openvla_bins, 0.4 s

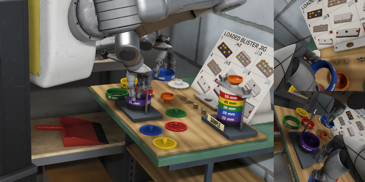R -2 19 1576, -6 93 36, 49 -28 82, 9, tips 16 32 134, 17 69 135, 7 47 80, -11 43 71. L 110 -74 1809, -5 93 35, -59 26 -77, 88, tips 10 -1 134, 25 -105 137, 6 -105 135, -11 -103 131. Base. Camera 685, 6 -94 -34

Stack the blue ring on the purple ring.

170 168 100 130 103 119 22 128 128 128 128 128 128 128 128 128 128 128 128 108 144 65 128 128 128 181 128 129 129 128 128 128 128 128 128 128 128 128 128 128 128
